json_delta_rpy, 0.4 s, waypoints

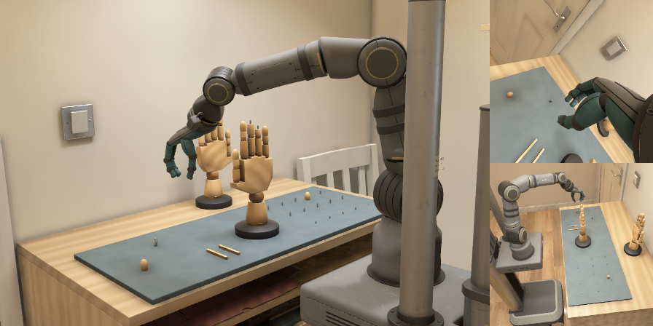R 455 246 202, 1 0 -100, 98 20 0, 27, tips 12 20 104, 20 59 105, 5 60 105. Base. Camera -518 925 474, 73 -65 -21, -67 -75 -3

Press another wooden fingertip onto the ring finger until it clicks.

{"arm": {"position": {"x": -1.3, "y": 103.6, "z": -114.3}, "rotation": {"roll": 0.1, "pitch": 0.0, "yaw": -2.9}, "thumb": {"thumb_x": 0.2, "thumb_y": -0.1, "thumb_z": 0.0}, "middle": {"middle_x": 0.0, "middle_y": 0.1, "middle_z": 0.0}}, "base": {"forward": 0.0, "left": -0.1, "turn_left": 0.0}}
